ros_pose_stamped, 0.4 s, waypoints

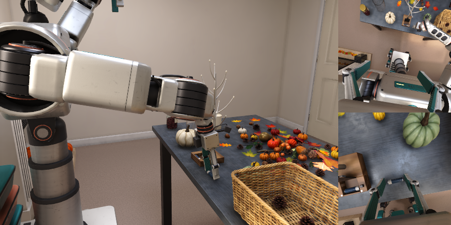R 623 -69 25, 18 0 -98, 0 -100 0, 63. L 310 145 652, 0 0 -100, 0 -100 0, 144. Camera 183 -908 528, 29 92 -27, 95 -30 -1
right_pose: {position: {x: 0.6229, y: -0.0690, z: 0.0250}, orientation: {x: 0.996, y: -0.002, z: 0.090, w: 0.002}}
right_gripper: {position: 0.0629}
left_pose: {position: {x: 0.3103, y: 0.1453, z: 0.6517}, orientation: {x: 1.000, y: 0.001, z: 0.000, w: 0.001}}
left_gripper: {position: 0.1440}

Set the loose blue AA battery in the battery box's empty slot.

right_pose: {position: {x: 0.6228, y: -0.0688, z: 0.0251}, orientation: {x: 0.996, y: -0.002, z: 0.091, w: 0.001}}
right_gripper: {position: 0.0432}
left_pose: {position: {x: 0.3104, y: 0.1452, z: 0.6517}, orientation: {x: 1.000, y: 0.001, z: 0.000, w: 0.001}}
